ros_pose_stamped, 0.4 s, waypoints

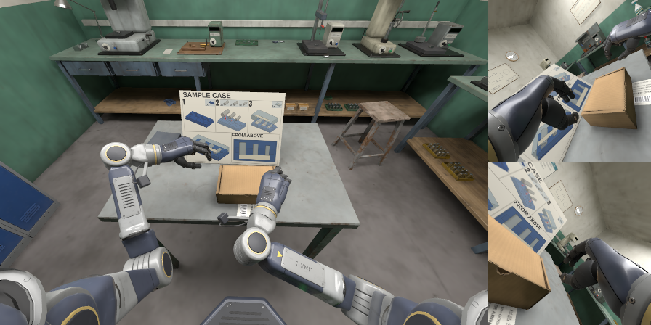R 467 -90 129, 64 -43 -64, 69 -5 72, 20, tips 15 29 125, 23 64 126, 6 64 125, -10 41 66, -21 39 59. L 534 158 150, 29 -49 -82, -42 71 -57, 30, tips 15 -25 124, 24 -69 125, 6 -69 125, -10 -41 66, -21 -39 59. Base. Camera 120 2 593, 68 2 -73, 3 -100 0
right_pose: {position: {x: 0.4675, y: -0.0901, z: 0.1293}, orientation: {x: 0.713, y: 0.559, z: 0.129, w: 0.403}}
right_gripper: {position: 0.0204}
right_thumb: {thumb_x: 0.0150, thumb_y: 0.0287, thumb_z: 0.1249}
right_index: {index_x: 0.0235, index_y: 0.0638, index_z: 0.1255}
right_middle: {middle_x: 0.0063, middle_y: 0.0644, middle_z: 0.1251}
right_ring: {ring_x: -0.0098, ring_y: 0.0406, ring_z: 0.0662}
right_little: {little_x: -0.0215, little_y: 0.0392, little_z: 0.0593}
left_pose: {position: {x: 0.5344, y: 0.1575, z: 0.1495}, orientation: {x: -0.251, y: 0.921, z: -0.289, w: 0.077}}
left_gripper: {position: 0.0296}
left_thumb: {thumb_x: 0.0146, thumb_y: -0.0247, thumb_z: 0.1241}
left_index: {index_x: 0.0239, index_y: -0.0695, index_z: 0.1251}
left_middle: {middle_x: 0.0065, middle_y: -0.0690, middle_z: 0.1251}
left_ring: {ring_x: -0.0098, ring_y: -0.0405, ring_z: 0.0659}
left_little: {little_x: -0.0215, little_y: -0.0392, little_z: 0.0595}
base: {forward: 0.0000, left: 0.0000, turn_left: 0.000}

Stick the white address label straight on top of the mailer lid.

right_pose: {position: {x: 0.4605, y: -0.0891, z: 0.1328}, orientation: {x: 0.712, y: 0.558, z: 0.131, w: 0.405}}
right_gripper: {position: 0.0205}
right_thumb: {thumb_x: 0.0151, thumb_y: 0.0288, thumb_z: 0.1249}
right_index: {index_x: 0.0235, index_y: 0.0640, index_z: 0.1256}
right_middle: {middle_x: 0.0063, middle_y: 0.0645, middle_z: 0.1251}
right_ring: {ring_x: -0.0098, ring_y: 0.0406, ring_z: 0.0663}
right_little: {little_x: -0.0213, little_y: 0.0392, little_z: 0.0592}
left_pose: {position: {x: 0.5273, y: 0.1586, z: 0.1532}, orientation: {x: -0.250, y: 0.920, z: -0.291, w: 0.080}}
left_gripper: {position: 0.0295}
left_thumb: {thumb_x: 0.0147, thumb_y: -0.0244, thumb_z: 0.1241}
left_index: {index_x: 0.0232, index_y: -0.0696, index_z: 0.1249}
left_middle: {middle_x: 0.0065, middle_y: -0.0692, middle_z: 0.1252}
left_ring: {ring_x: -0.0098, ring_y: -0.0405, ring_z: 0.0660}
left_little: {little_x: -0.0213, little_y: -0.0392, little_z: 0.0596}
base: {forward: -0.0781, left: 0.0110, turn_left: 0.012}
